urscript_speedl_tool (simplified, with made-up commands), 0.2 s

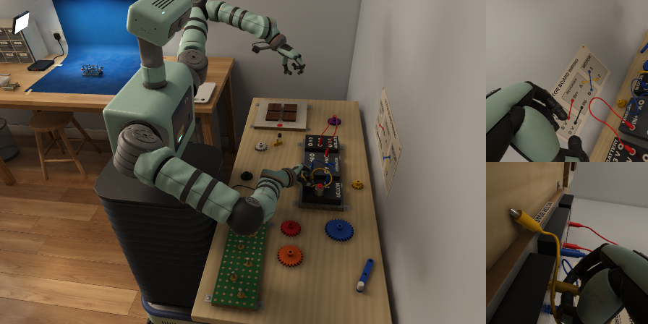R 200 846 893, 81 59 -2, 19 -24 95, 0, tips 10 32 88, 15 49 92, 6 38 53. L 157 584 1173, 23 96 -19, -74 29 61, 14, tips 14 -21 91, 14 -59 92, 5 -36 63. Base. Camera 907, -4 64 77, 100 6 0

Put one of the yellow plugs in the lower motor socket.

right: speedl(in_tool([0.012, -0.011, 0.010, -0.11, -0.01, 0.14]), a=5)
right: rq_move(255)
right: set_thumb([0.000, 0.000, 0.000])
right: set_index([0.000, 0.000, 0.000])
right: set_middle([0.000, 0.000, 0.000])
left: speedl(in_tool([0.000, 0.000, 0.000, 0.00, 0.00, 0.00]), a=5)
left: rq_move(210)
left: set_thumb([0.000, 0.000, 0.000])
left: set_index([0.000, 0.000, 0.000])
left: set_middle([0.000, 0.000, 0.000])
set_base([0.000, 0.000, 0.00])
